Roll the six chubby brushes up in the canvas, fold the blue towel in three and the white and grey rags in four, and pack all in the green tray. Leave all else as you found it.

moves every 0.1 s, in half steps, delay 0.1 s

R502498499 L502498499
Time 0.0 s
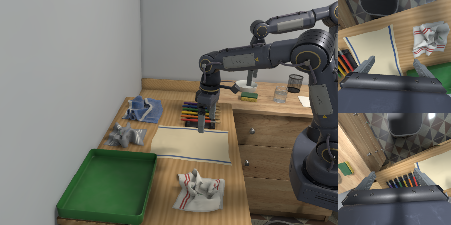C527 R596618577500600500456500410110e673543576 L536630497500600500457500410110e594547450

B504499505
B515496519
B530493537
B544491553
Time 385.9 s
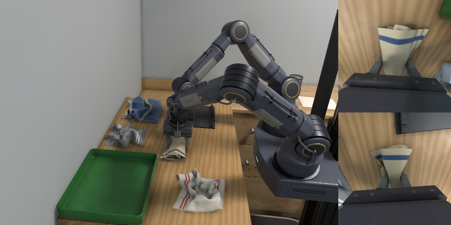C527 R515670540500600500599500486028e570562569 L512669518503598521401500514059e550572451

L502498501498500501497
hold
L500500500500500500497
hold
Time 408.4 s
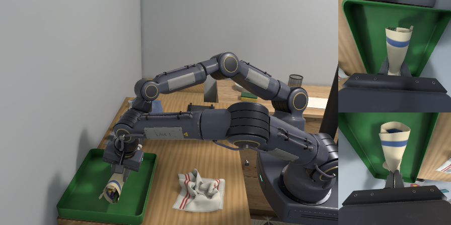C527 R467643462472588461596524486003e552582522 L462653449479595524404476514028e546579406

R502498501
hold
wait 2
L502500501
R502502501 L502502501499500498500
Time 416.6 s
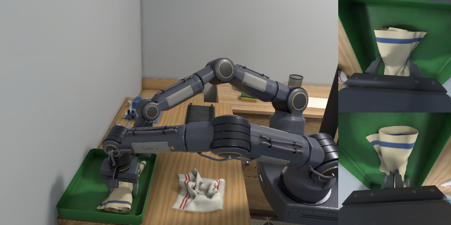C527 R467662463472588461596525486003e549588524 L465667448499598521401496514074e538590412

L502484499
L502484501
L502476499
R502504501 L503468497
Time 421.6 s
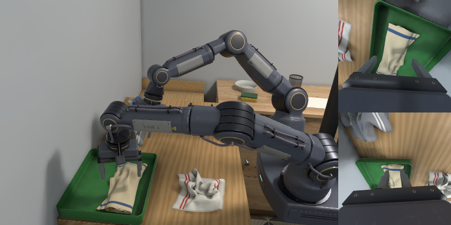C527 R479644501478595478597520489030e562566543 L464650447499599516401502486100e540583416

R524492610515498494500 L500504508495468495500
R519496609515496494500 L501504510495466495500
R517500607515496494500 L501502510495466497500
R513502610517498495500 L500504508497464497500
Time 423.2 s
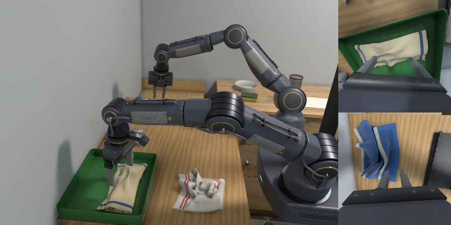C527 R491646592494598520600506504030e570567568 L463655455500600503460503408100e537583430

R497526604516492498500 L500516508496478501500
R496526601516492498500 L502516506496478501500
R496524592514494498500 L503514503498480501500
R496520576512496499500 L501512504498484501500
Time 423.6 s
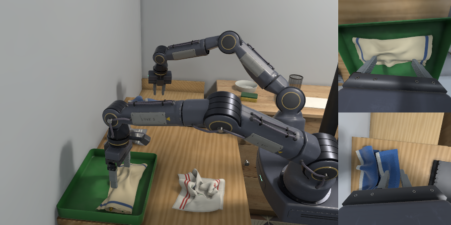C527 R491651614495595531600502509030e566574573 L462658457500600501476501403100e536585432

R499514556510496499500 L501508502498488501500
R501506533 L502504501
R502502514 L502502499500498500500
L501500498
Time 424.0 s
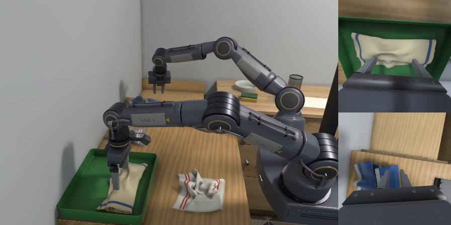C527 R490655626496593537599500512030e564581576 L462660457500600500485500401100e536585433

hold
hold
hold
hold
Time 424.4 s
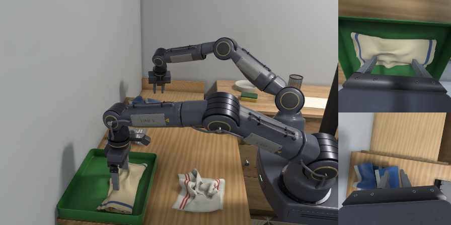C527 R490655627495593537599500512030e564581577 L462661457500600500485500401100e536586433

R501498496
L503498497
hold
hold
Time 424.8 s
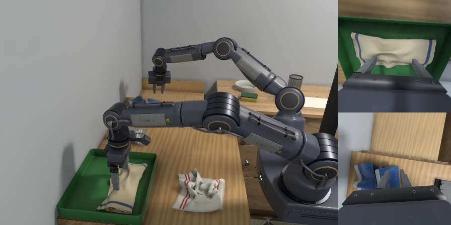C527 R490655626495593537599500512030e564581577 L462661457500600500485500401100e536586433

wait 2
L502500499
L502504499
L504508499
L504510499
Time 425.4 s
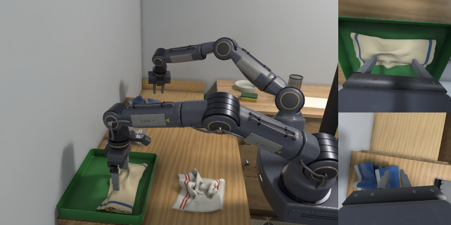C527 R490655626495593537599500512030e563581577 L462661457500600500485500401100e536586433

L503510497
L503510497
L502508499
L502506499
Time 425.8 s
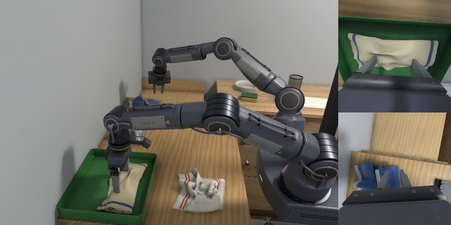C527 R490655626495593537599500512030e563581577 L462663457500600500485500401100e535586433

R501498498 L502508499
hold
hold
L504506499
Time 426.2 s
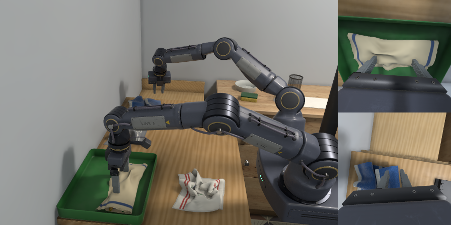C527 R490655626495593537599500512030e563581577 L463663457500600500485500401100e535586433

hold
L506502498
L510500499
L514500498
L516500498
L515502496
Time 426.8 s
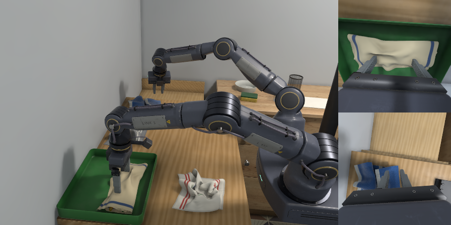C527 R490655626495593537599500512030e563581577 L464663457500600500485500401100e537584432

L515500496
L516500498
L514502498
L510500497
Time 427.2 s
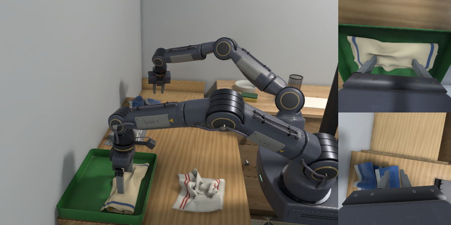C527 R490655626495593537599500512030e563581577 L466663456500600500485500401100e538582431

L506500498
L504500499
hold
hold
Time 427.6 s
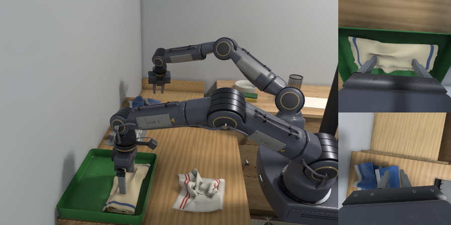C527 R490655626495593537599500512030e563581577 L467664456500600500485500401100e538581430

hold
hold
hold
L504498499
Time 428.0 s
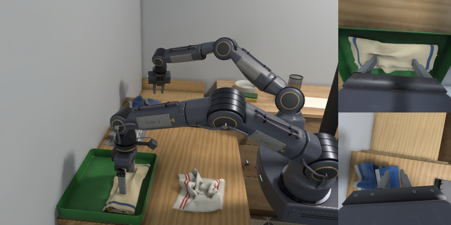C527 R490655626495593537599500512030e563581577 L467664456500600500485500401100e538581430

L508500498
L510500497
L512500497
L514500496
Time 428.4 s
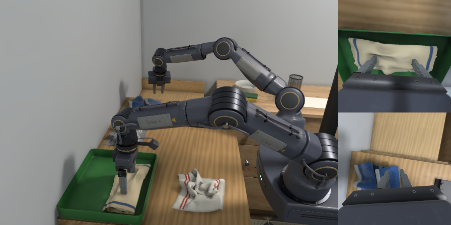C527 R490655626495593537599500512030e563581577 L469664456500600500485500401100e539580430

L514500496e503498489
L514500496
L514500498
L514498498
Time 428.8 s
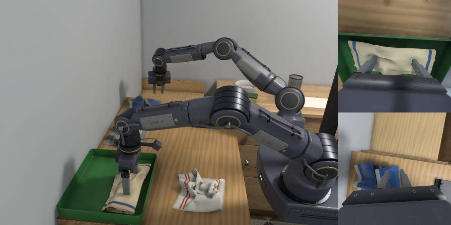C527 R490655626495593537599500512030e563581577 L471664456500600500485500401100e540578428

L514498498
L510498497
L508500498
hold
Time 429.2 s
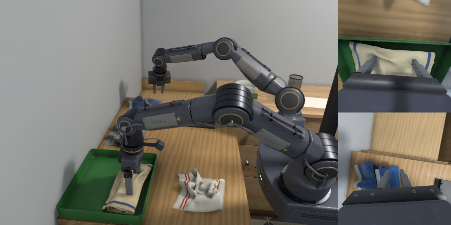C527 R490655626495593537599500512030e563581577 L473664455500600500485500401100e541577427

hold
hold
L502494499
L502490499
L502482499
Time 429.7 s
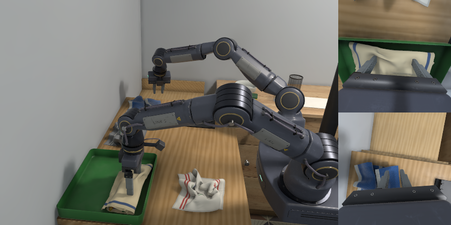C527 R490655626495593537599500512030e563581577 L473663455500600500485500401100e541577427

L500476500
L498470501
L499466502500502500500
L499468504502512501500
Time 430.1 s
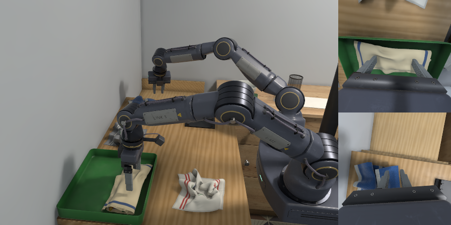C527 R490655626495593537599500512030e563581577 L473659456500600500485500401100e542575427

L498472507504526501500
L496476509504532501500
L497476511504534501500
L497474511506534500500
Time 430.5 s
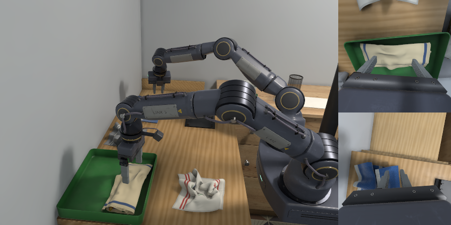C527 R490655626495593537599500512030e563581577 L472653458499600502468502405100e543574427

L497474511506534500500
L497474511504534501500
L497476511504534501500
L497478511504530501500
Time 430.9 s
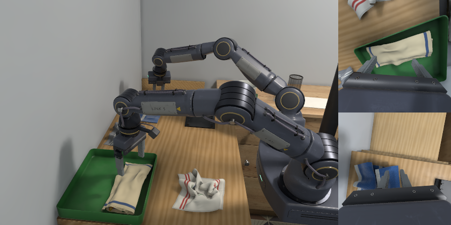C527 R490655626495593537599500512030e563581577 L471648460500600506446505416100e542575426

L498482509504526501500
L500484506502518501500
L501490504502512499500
hold
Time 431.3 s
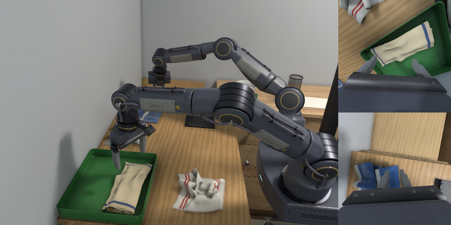C527 R490655626495593537599500512030e563581577 L470644462501600509432507427100e542576427

hold
hold
L504498507501500502497
L508498521501504504500
L512496542504508505500
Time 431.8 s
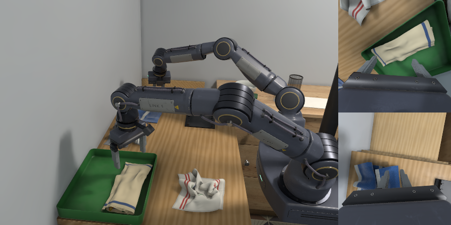C527 R490655626495593537599500512030e563581577 L470644463501600509431507428100e542576427

L517496562506510509497
L522498581509512510500
L525496593509514512497
L527496598509516512500
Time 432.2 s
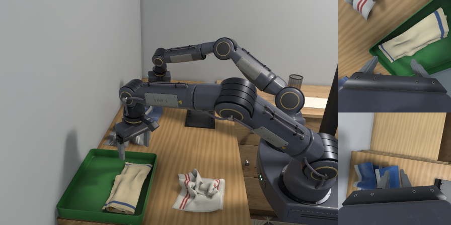C527 R490655626495593537599500512030e563581577 L473644475497599513426506433095e543573429

L526496597509516512497e498498523
L527496598509518512500
L524498597511516511497
L527496600511516511500
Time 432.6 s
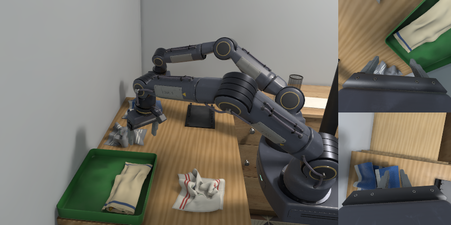C527 R490655626495593537599500512030e563581577 L479643498490597521417503444086e544571436

L526498597509516512497
L522498598511516511500
L520502598513516511497
L516508597515514508500
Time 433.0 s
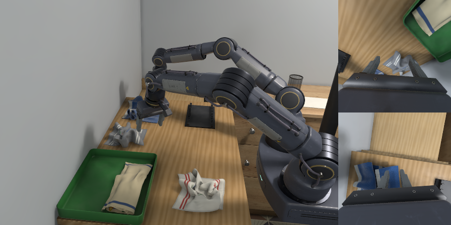C527 R490655626495593537599500512030e563581577 L484644519485594530411501454080e544573444

L515512600515514508497
L512514598517514508500
L513514602519514507497
L510516599519514507500
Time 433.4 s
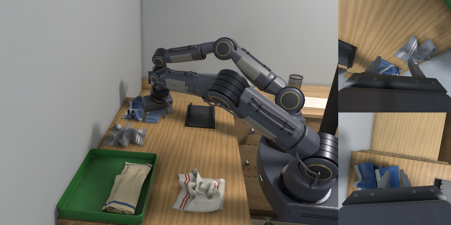C527 R490655626495593537599500512030e563581577 L487646538484590540407500462077e542577452

L508522599517514508497
L505530594514512507500
L501536589511510503497
L495538574509508502500
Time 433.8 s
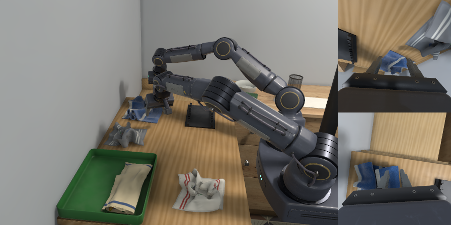C527 R490655626495593537599500512030e563581577 L488652561485584553404500472068e540590467

L494534562507506502497
L495526543505504503500
L499514525504502501497
L501506510
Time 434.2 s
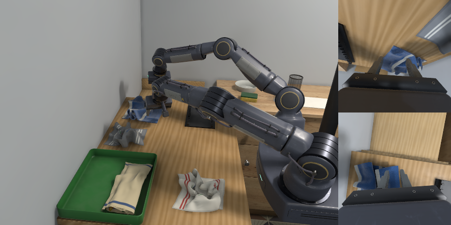C527 R490655626495593537599500512030e563581576 L487658572486582556403500476065e541599476

L501500502501500502497
L501496498501500502500
L503496497500500500497
hold
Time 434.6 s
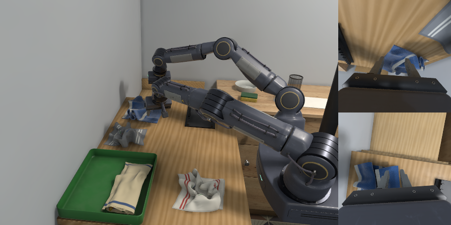C527 R490655626495593537599500512030e563581576 L487659574486581557403500477059e541601477

L501498498500500500497
L501498498
L503498497500500500497
L503498497
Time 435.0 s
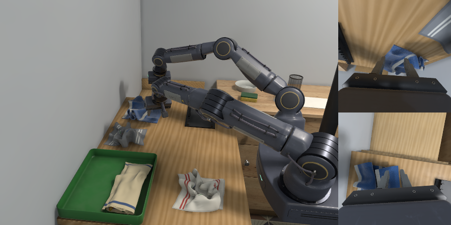C527 R490655626495593537599500512030e563581576 L487659574486581557403500477050e541601478

L501498498500500500497
L501498498
L503498497500500500497
hold
